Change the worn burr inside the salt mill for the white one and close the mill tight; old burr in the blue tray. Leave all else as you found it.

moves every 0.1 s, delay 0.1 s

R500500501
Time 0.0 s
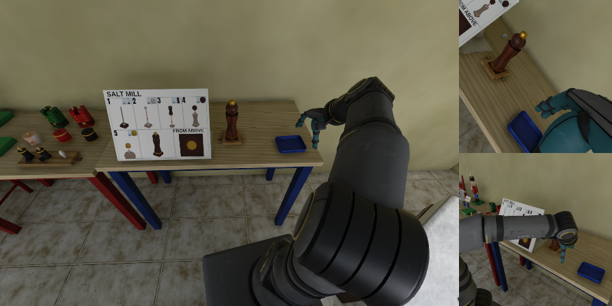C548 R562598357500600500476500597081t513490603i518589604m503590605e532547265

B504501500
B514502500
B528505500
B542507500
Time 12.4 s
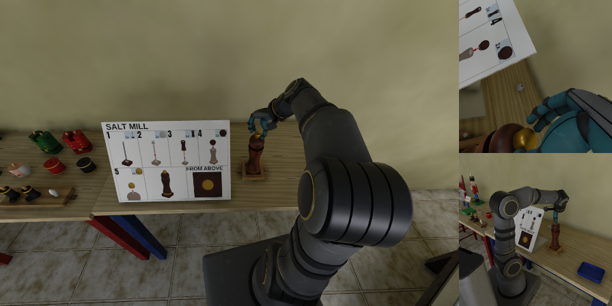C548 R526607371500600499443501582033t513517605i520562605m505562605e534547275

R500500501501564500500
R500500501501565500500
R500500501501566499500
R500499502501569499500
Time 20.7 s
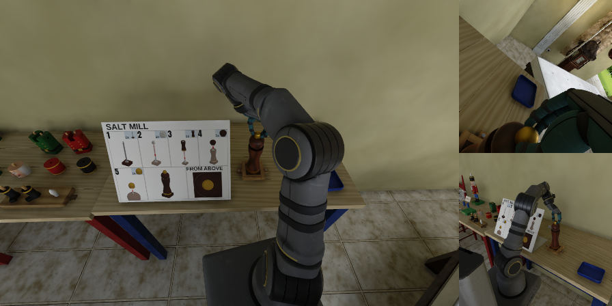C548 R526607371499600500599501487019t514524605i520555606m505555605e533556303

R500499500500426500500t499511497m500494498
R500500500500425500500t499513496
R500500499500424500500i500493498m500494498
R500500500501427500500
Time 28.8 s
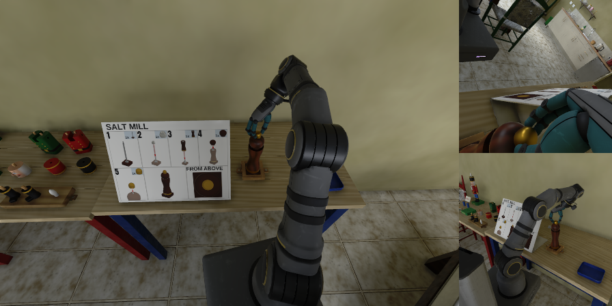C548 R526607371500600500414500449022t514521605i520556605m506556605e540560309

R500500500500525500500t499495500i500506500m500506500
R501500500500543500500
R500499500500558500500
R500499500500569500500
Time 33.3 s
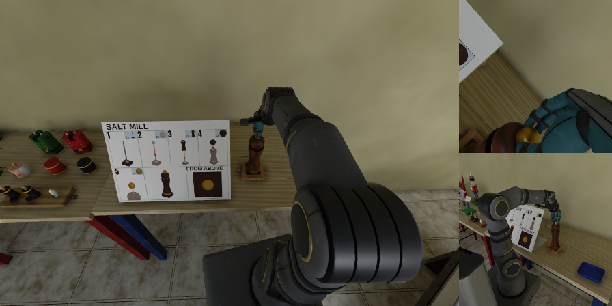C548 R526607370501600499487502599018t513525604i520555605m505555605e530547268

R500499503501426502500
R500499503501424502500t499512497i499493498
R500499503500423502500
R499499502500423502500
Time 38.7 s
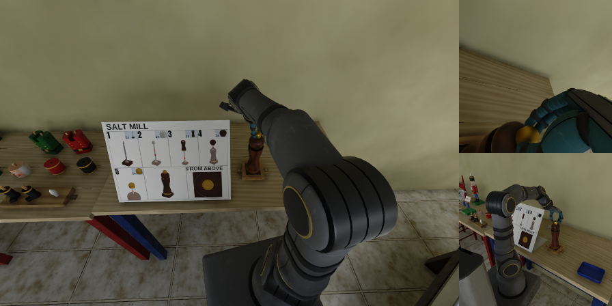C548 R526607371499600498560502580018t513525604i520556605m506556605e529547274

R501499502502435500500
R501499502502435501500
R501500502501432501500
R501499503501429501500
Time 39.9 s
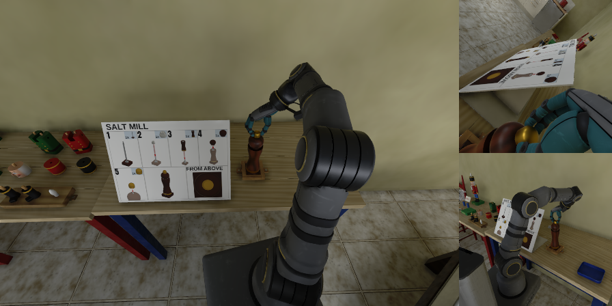C548 R526606371500600501400501493018t513525604i520556605m506556605e540554298

R501500500499468500500t500502500i500499500m500499500
R500500500499482499500t500499500i500501500m500501500
Rt500499500i500502500m500501500
R500500500499501500500t499498500i500502500m500502500
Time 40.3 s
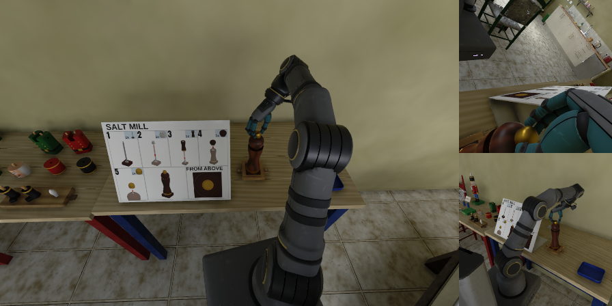C548 R526606371500600501413500451021t514523605i520556606m506556605e541560308

R500500500499513500500t500498500i500502500m500503500
R500500500500527500500t499494500i500504500m500505500
R500500500500545500500t499494500i500504500
R500499500500559500500
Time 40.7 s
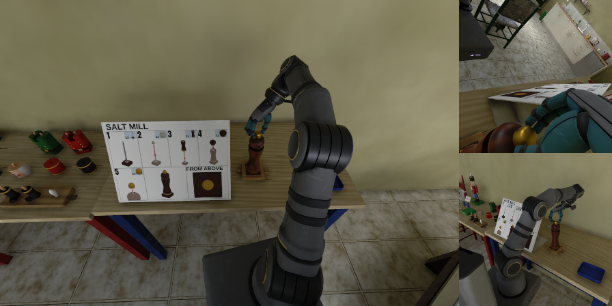C548 R526607371500600500409500458027t514520605i520559606m506560605e541559307

R501499500500569500500t500498500
R501499500500574500500
R501499499500575500500
R501499499501575500500t500501500
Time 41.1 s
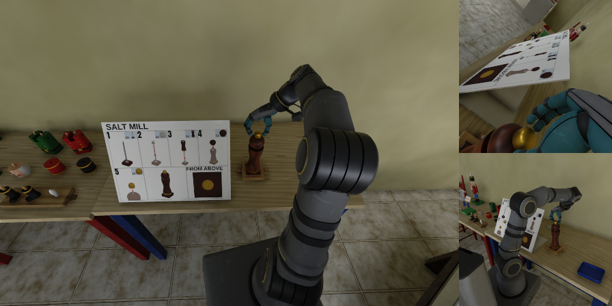C548 R526607371501600500403501524034t513516605i520562606m506562605e538551292

R501500500501575500500
R501500500501575500500
R500499501501571500500
R499498501502567500500e482500475
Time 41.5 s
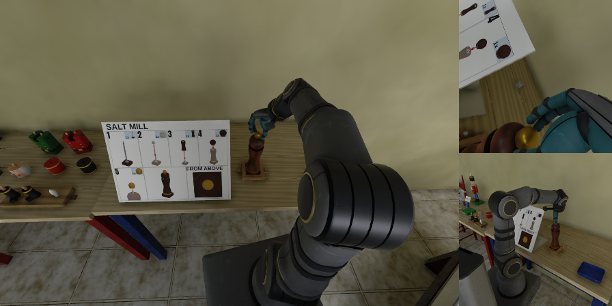C548 R526607371501600498450502587033t513517605i520562606m506562605e533547274

R499498502502565499500
R499499502501564499500
R499499502500566499500
R500499502501570498500
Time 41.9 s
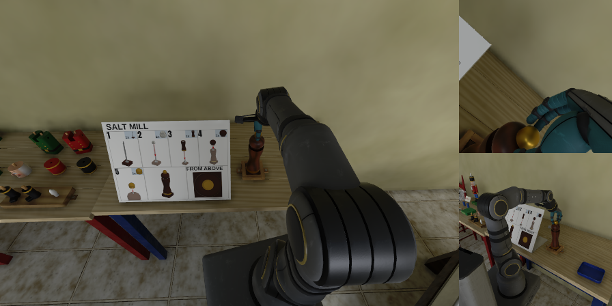C548 R526607370499600498519502598033t513517605i520562606m506562605e528547268

R501498502501573498500
R502497503502576497500
R502496503501576498500
R502498502501577498500
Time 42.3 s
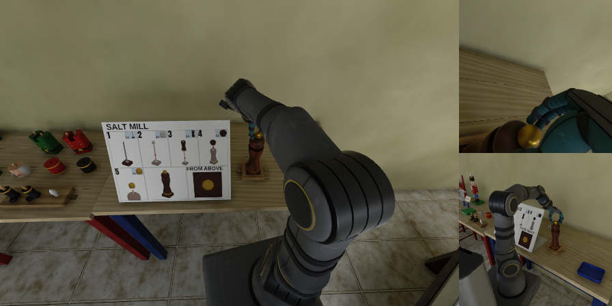C548 R526607371498600499581502558033t513517605i520562606m506562605e532547280

R501499501500571498500
R501501500499561498500
R501501500498545498500t500505500i500494500m500495500
R501500500498527499500
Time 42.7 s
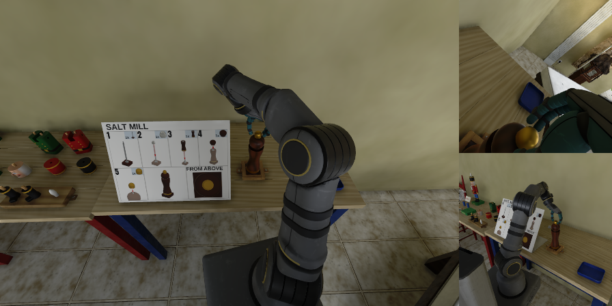C548 R526606371499600501599501485033t513517605i520562606m506562605e535555301

R501500500499514499500t500505500i500494500m500494500
Rt499505500i500494500m500494500
Rt499505500i500494500m500494500
Rt500501499i500498499m500498499
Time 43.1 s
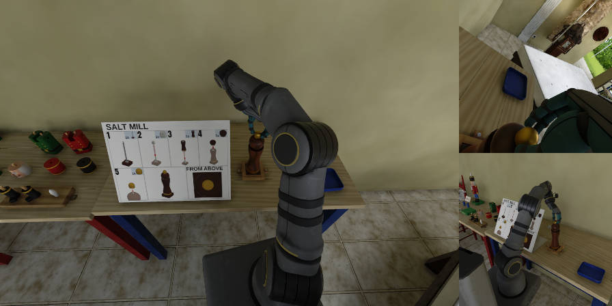C548 R526607371500600500592500462021t513522605i520555606m506556606e534559307

Rt501506498i499497499m500497498
Rt501512496i499495498m499495497
R500500500500498500500t501515496i499494498m499493497
R500499500500490500500
R500499500500478501500t501509498i499495499m500495499
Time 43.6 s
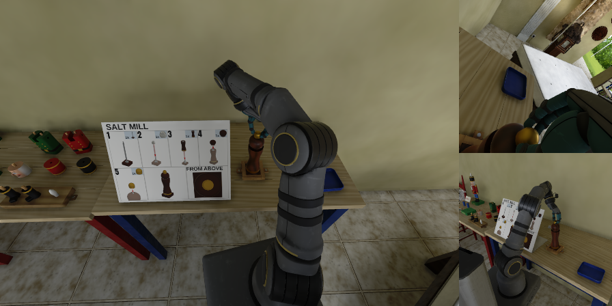C548 R526607371500600500593500462018t513524604i520554605m505555605e534559308

R500499500500461501500
R500499500500446501500t500509498
R500499500500436500500m500495498
R500499500500431499500
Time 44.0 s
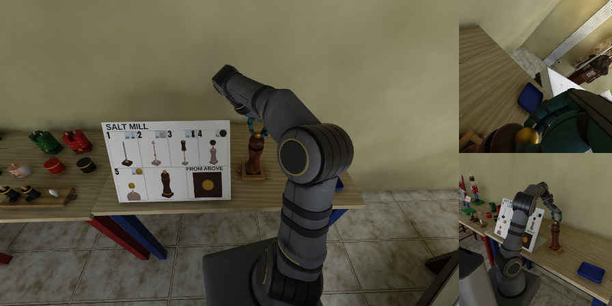C548 R526607371499600500600501502019t514523604i520554606m505555606e534554300

R500500499500429499500t500512497i499494498m500494498
R500500499500428500500t500513496i499493498
R500500500500428500500t500514496m500494498
R500500501501429500500
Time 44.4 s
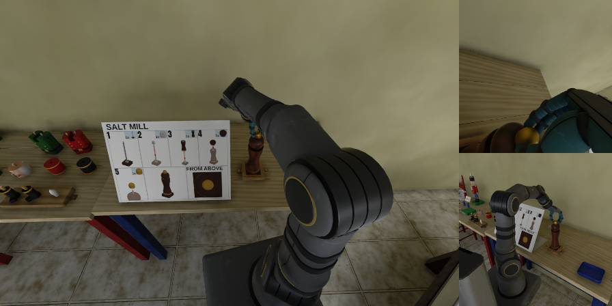C548 R526607371500600498571501570018t514524604i520554605m505555605e531547279

R501499501501431500500
R501499502502433501500
R502499502501433501500
R501499502501433501500
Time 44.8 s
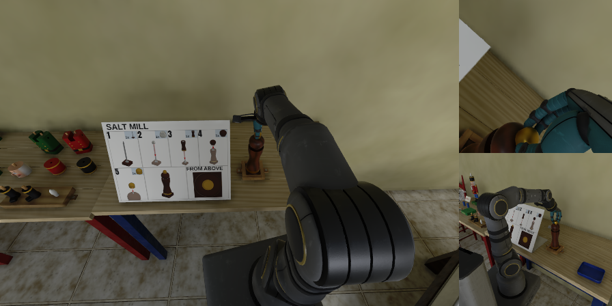C548 R526607370501600498505502600018t514524604i520554606m505555605e529547268

R501499502501431501500
R500499502501430502500
R500499502501428502500
R499499502500427502500t499513497
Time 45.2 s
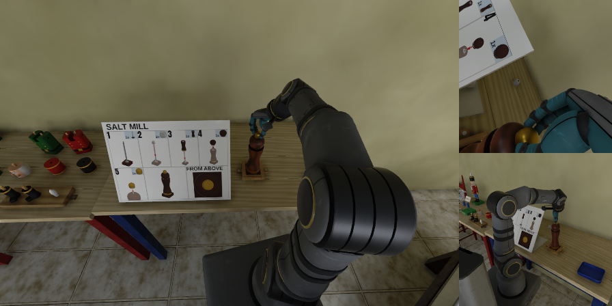C548 R526607371502600500430501572018t514524604i520554606m505555605e535547278

R500500502500434502500
R500500501500444501500
R500500501499461501500
R500498500
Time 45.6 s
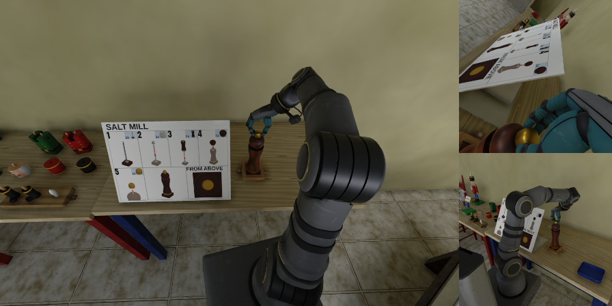C548 R526606371501600501401500516018t512523605i520553605m505555606e539551293

R499497500499490501500
R499496500t500512497i499495499m500495498
R500496500t500510497i499496499
hold
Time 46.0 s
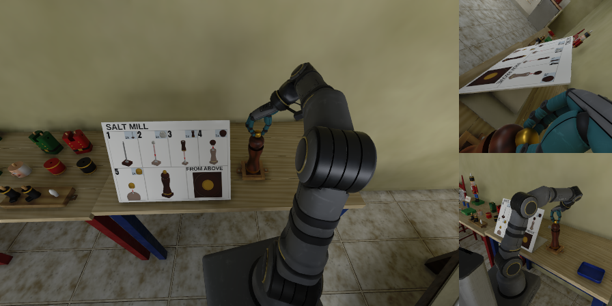C548 R526606371500600501400500507018t512523605i520553606m505555606e539552295

hold
R500499501
hold
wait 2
R500491500
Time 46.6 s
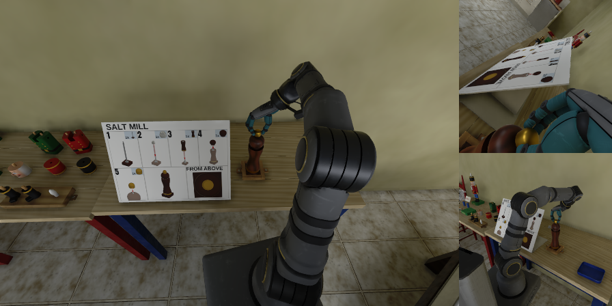C548 R526605371500600500400500507019t512523604i520553606m506555606e539552295

R501483501
R503477504500502500500t501510497
R507478508500504500500
R512489516500508500500t502512497i499495498
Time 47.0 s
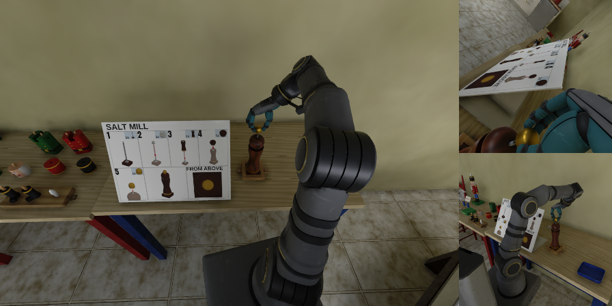C548 R526601371500600500400500508019t512523604i520553606m506555606e539552295

R518503523500512500500t502513497i499494498m500493498
R525520532500516500500t502514496m499493497
R530533539500520500500
R532543542500523500500
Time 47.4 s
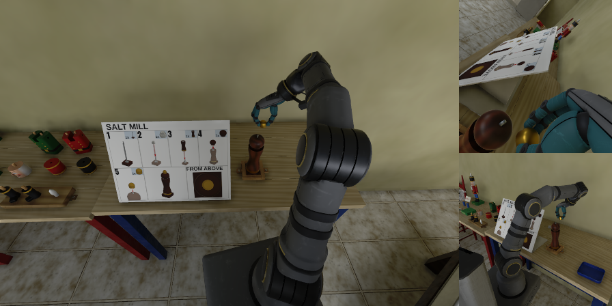C548 R533603380500600500403500523018t513524604i520553605m505555605e542555301

R531549541500524500500
R528555535500525499500
R523560529501525499500
R516565520501525499500
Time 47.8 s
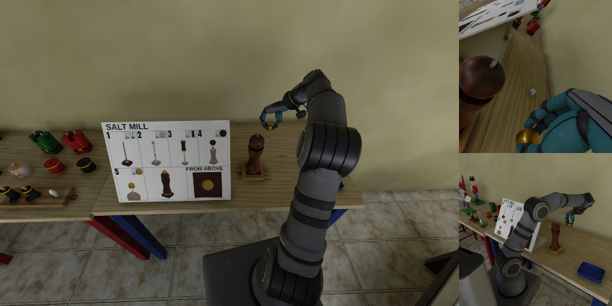C548 R541617391500600499410500545018t513524604i520553605m505555605e544559307

R510569513501525500500
R506572506500525500500
R503572502500524500500
R501565500500521499500
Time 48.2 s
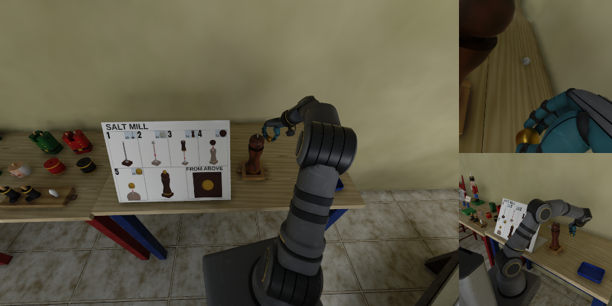C548 R544641395499600500427500569018t513524604i520553605m505555605e546563311

R500556499500516499500
R500541499500510499500
R500528499t500510497i499495498m500495498
R500515500t500503499i500498499m500498499
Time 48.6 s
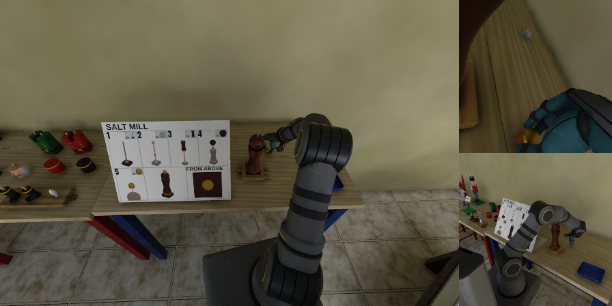C548 R544655395500600500438500578018t513524604i520553605m505555605e546565313

R500507500t500499500i500501500m500501500
Rt500499500
Rt500499500i500502500m500502500
Rt500498500i500503500m500503500
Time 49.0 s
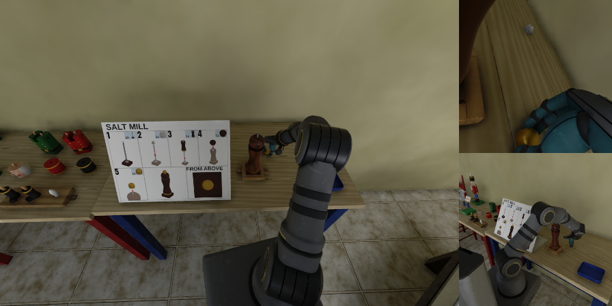C548 R544658395500600500438500579022t513521604i520555605m505557605e547566314

Rt500495500i500507500m500506500
Rt500494500i500507500
Rt500496500
hold
Rm501501500
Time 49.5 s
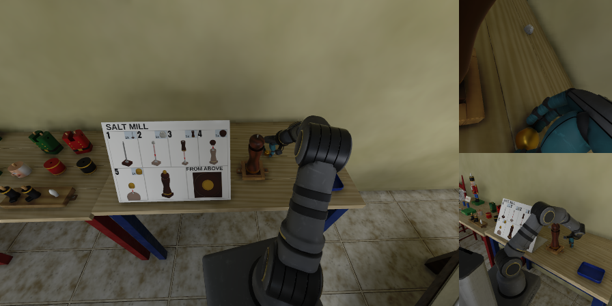C548 R544658395500600500438500579035t512516604i520563605m505563605e547566314

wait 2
R500491500500502500500t500498500i500502500m500502500
R500479500500504500500t500497500i500503500m500503500
R500461500501507500500t500494500i500506500m500506500
R500446500500510500500t500498500i500502500m500502500
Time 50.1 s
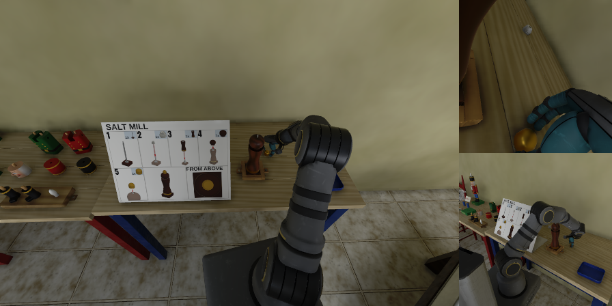C548 R544654395500600500440500580039t512514604i520565605m506565605e545564312

R501434500500512500500t500494500i500506500m500506500
R499427499500513500500t500498500i500502500m500502500
R498424497500514500500t500493500i500507500m500507500
R495424493500515500500t501498500i500502500m500501500
